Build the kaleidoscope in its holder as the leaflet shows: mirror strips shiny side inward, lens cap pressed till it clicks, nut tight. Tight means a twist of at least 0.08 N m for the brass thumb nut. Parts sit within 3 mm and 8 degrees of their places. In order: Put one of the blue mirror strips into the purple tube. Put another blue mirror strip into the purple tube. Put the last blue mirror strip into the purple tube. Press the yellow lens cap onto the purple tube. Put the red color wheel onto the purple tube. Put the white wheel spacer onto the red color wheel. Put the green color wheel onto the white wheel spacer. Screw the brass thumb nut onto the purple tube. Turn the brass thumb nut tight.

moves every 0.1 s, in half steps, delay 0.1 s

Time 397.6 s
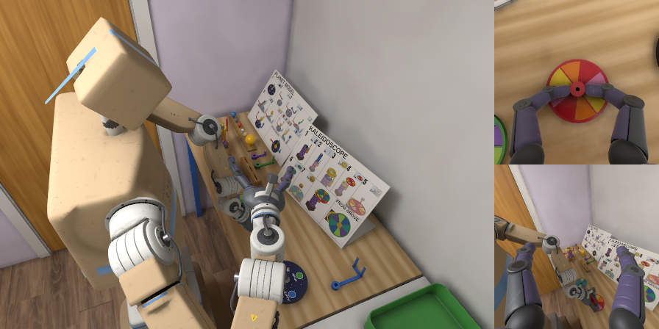C544 R513645396498507600598521501126t500426646i500574647e498669282 L524777437558581507511500401018t500520630i500485631e467680473

Lt500500499i500502499
Lt500497498i500505497
Lt500494498i500506496
L498494500t500497499i500503498
L498490500t500497500i500504499
L498482502
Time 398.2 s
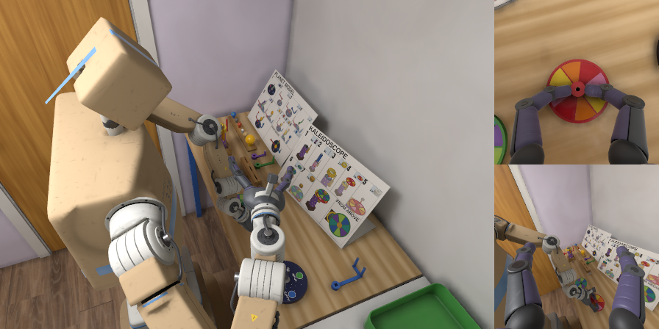C544 R513645396498507600598521501126t500426646i500574647e498669282 L524777437558581506511500401017t500519629i500486630e467680473

L498476500
L498472500t500497499
L498472500
L498474500
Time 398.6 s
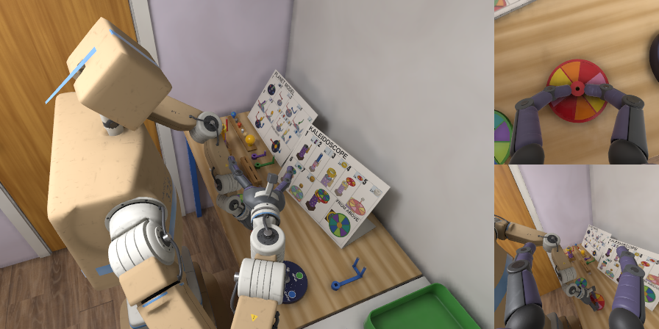C544 R513645396498507600598521501126t500426646i500574647e498669282 L524773437558581506511500401017t500519630i500485631e468677475

L498482500
L498490500
L498494502
hold
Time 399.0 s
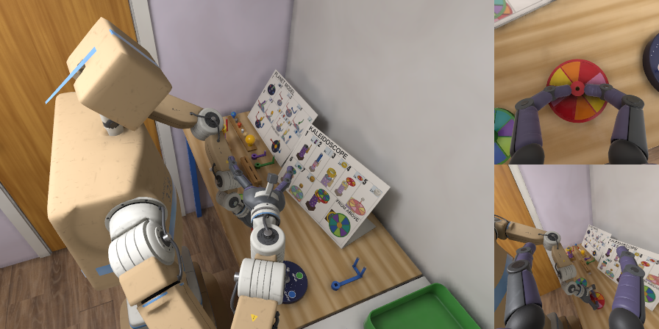C544 R513645396498507600598521501126t500426646i500574647e498669282 L524769437558581506511500401017t500519630i500485631e469676476

hold
hold
L497476519500498500500
L495454540500496500500
L490438571500490500500i500505497
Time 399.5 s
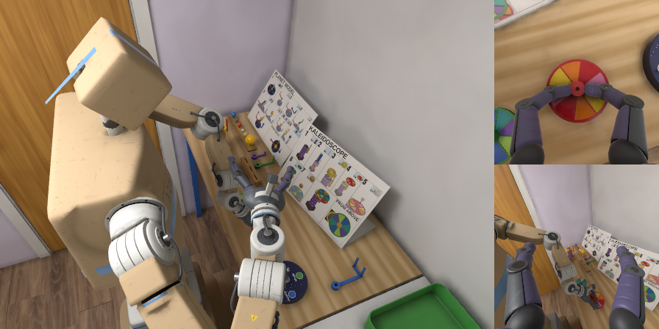C544 R513645396498507600598521501126t500426646i500574647e498669282 L524768438558581507512500401017t500519630i500485631e469675478

L485430594500486500500t500496498i500506497
L481428609500482500500i500507496
L476428614502478500500t500495498i500508496
L470434615502476500500t500495497i500509495
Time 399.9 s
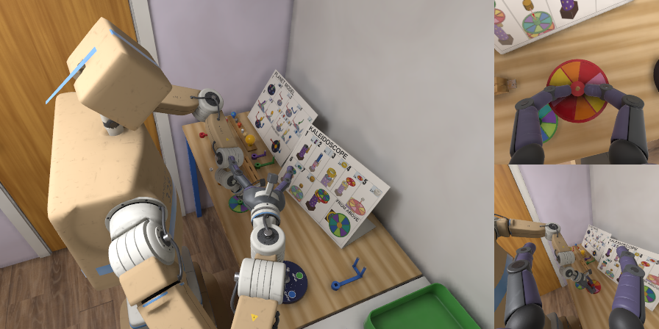C544 R513645396498507600598521501126t500426646i500574647e498669282 L521755456558581512520499402017t500519630i500485630e468666495

L466436618502474500500t500494497i500510495
L461438619500474500500
L457440620500474500500t500494498i500511495
L454444618500472500500
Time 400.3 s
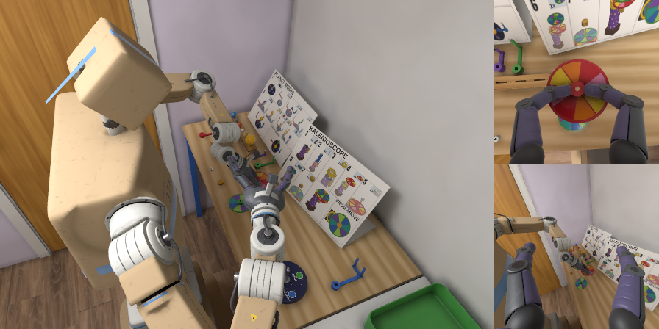C544 R513645396498507600598521501126t500426646i500574647e497669282 L515742479555580521536499407016t500518629i500485630e460658511

L452446616502472502500
L446448617502472502500
L444452616502474500500
L438456617500474500500
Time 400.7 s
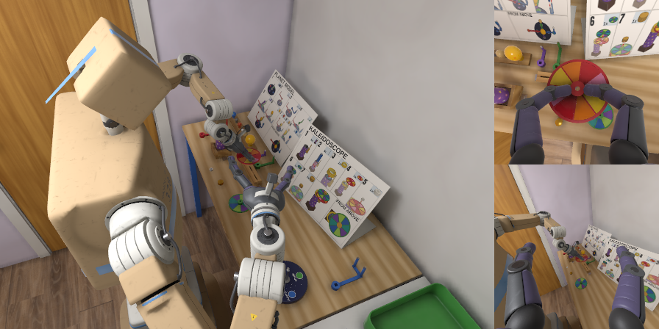C544 R513645396498507600598521501126t500426646i500574647e497669282 L506731503551580531553500415016t500518630i500486631e448650525

L433460614500474502500
L429464610500476502500t500496499i500508496
L428468607502480500500i500507496
L428478594500482500500t500497499i500506497
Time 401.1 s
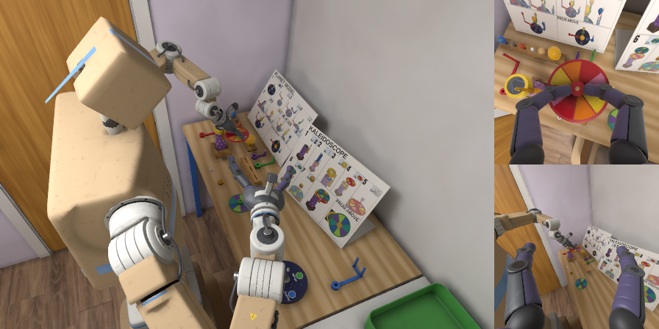C544 R512645397498507600598521501126t500426646i500574647e497669282 L493723527544581539567500425016t500518630i500486631e428644535

L434490575500486500500
L452502549502492500500
L467510530502496500500
L482508513
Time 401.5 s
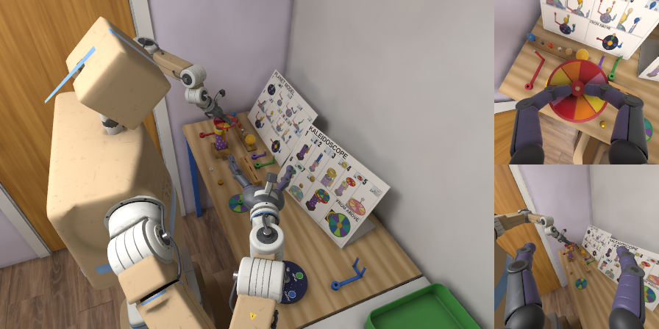C544 R512645397498507600598520501126t500426646i500574647e497669282 L480721543540580544574500432016t500519630i500486631e408643538

hold
hold
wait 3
L499496496
L501496494
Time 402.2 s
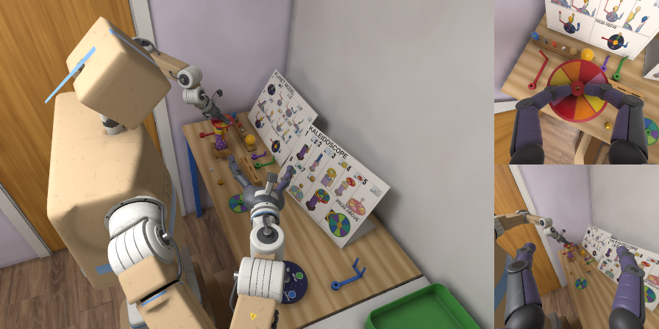C544 R512645397498507600598521501126t500426646i500574647e497669282 L478722545540580544574500433016t500519630i500486631e405644538

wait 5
L498498498
hold
hold
L496504499
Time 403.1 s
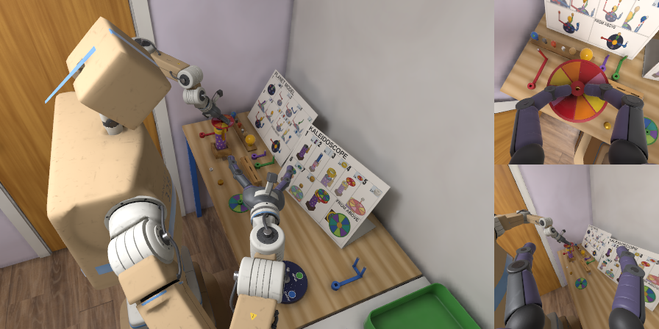C544 R512645397498507600598521501126t500426646i500574647e497669282 L479722544540580544574500433016t500519630i500486631e406644538

L496508501502500500500
L496510501
L498506498
L498504498
